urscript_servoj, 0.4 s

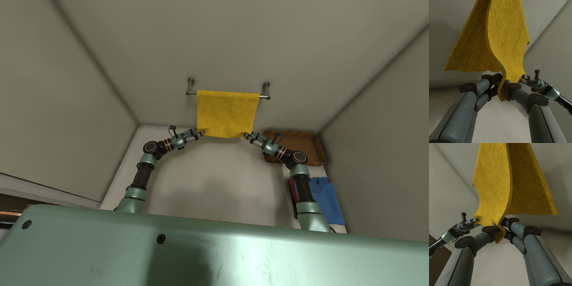R joints 1 13 85 104 -59 29, 546 -121 226, 53 85 -2, 71 -45 -53, 0, tips 0 -7 146, 12 4 147, -12 6 147. L joints 0 11 86 102 -58 29, 544 111 226, 54 -84 -1, -71 -46 54, 0, tips 0 11 146, 12 -5 148, -12 -5 147. Torso joints 842. Base. Head 5 57. Camera 122 6 790, 54 5 -84, 9 -100 0
servoj([0.0244, 0.2188, 1.4827, 1.8088, -1.0346, 0.4986]) # right
rq_move(255) # right
set_thumb([0.000, -0.007, 0.146]) # right
set_index([0.012, 0.004, 0.147]) # right
set_middle([-0.012, 0.006, 0.147]) # right
servoj([0.0069, 0.1910, 1.5075, 1.7809, -1.0101, 0.5075]) # left
rq_move(255) # left
set_thumb([0.000, 0.011, 0.146]) # left
set_index([0.012, -0.005, 0.148]) # left
set_middle([-0.012, -0.005, 0.147]) # left
set_torso([0.842])
set_base([0.000, 0.000, 0.0000])
set_head([0.0867, 0.9946])

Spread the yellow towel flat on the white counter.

servoj([-0.0836, 0.2504, 1.6664, 1.8450, -0.9732, 0.8089]) # right
set_thumb([0.000, 0.024, 0.125]) # right
set_index([0.012, -0.021, 0.133]) # right
set_middle([-0.012, -0.018, 0.133]) # right
servoj([-0.0982, 0.2179, 1.6888, 1.8022, -0.9562, 0.8179]) # left
set_thumb([0.000, -0.022, 0.126]) # left
set_index([0.012, 0.021, 0.132]) # left
set_middle([-0.012, 0.019, 0.132]) # left
